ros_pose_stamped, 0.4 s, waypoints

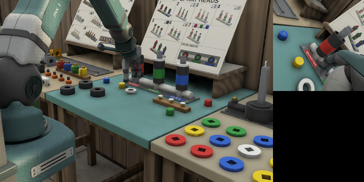R 657 123 47, 0 0 -100, 98 18 0, 64, tips 15 7 124, 24 86 126, 6 86 125. Base. Camera -337 -580 413, 78 53 -32, 57 -82 1
pose: {position: {x: 0.6571, y: 0.1226, z: 0.0474}, orientation: {x: -0.642, y: -0.767, z: 0.001, w: 0.001}}
gripper: {position: 0.0635}
thumb: {thumb_x: 0.0148, thumb_y: 0.0074, thumb_z: 0.1243}
index: {index_x: 0.0243, index_y: 0.0857, index_z: 0.1256}
middle: {middle_x: 0.0065, middle_y: 0.0860, middle_z: 0.1253}
base: {forward: 0.0000, left: 0.0000, turn_left: 0.000}

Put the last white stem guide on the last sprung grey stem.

pose: {position: {x: 0.6563, y: 0.1236, z: 0.0333}, orientation: {x: -0.642, y: -0.766, z: 0.001, w: 0.000}}
gripper: {position: 0.0639}
thumb: {thumb_x: 0.0149, thumb_y: 0.0066, thumb_z: 0.1243}
index: {index_x: 0.0243, index_y: 0.0866, index_z: 0.1256}
middle: {middle_x: 0.0064, middle_y: 0.0868, middle_z: 0.1253}
